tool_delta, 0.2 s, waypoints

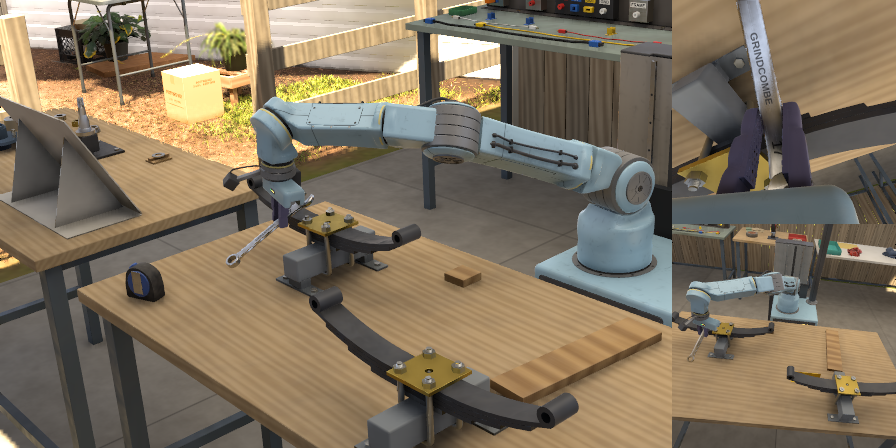R -163 706 1821, -9 99 9, -46 -12 88, 18. Camera 824, -3 37 93, 100 7 0

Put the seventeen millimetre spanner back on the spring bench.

R495503486504517500482
